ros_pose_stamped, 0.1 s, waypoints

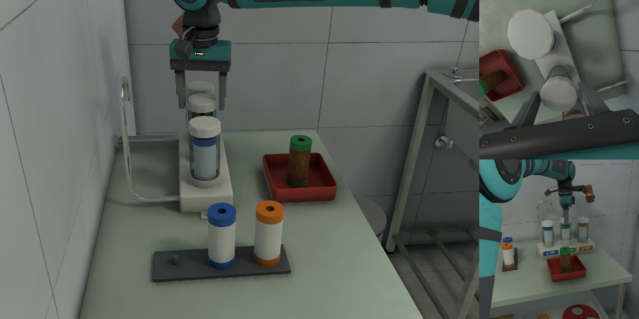R 815 313 166, 0 -1 -100, 75 67 0, 68. Camera 157 878 536, 60 -62 -50, -71 -71 3
pose: {position: {x: 0.8153, y: 0.3133, z: 0.1660}, orientation: {x: 0.408, y: 0.913, z: -0.003, w: 0.000}}
gripper: {position: 0.0682}

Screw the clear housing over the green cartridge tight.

pose: {position: {x: 0.8150, y: 0.3127, z: 0.1666}, orientation: {x: -0.011, y: 1.000, z: 0.000, w: 0.001}}
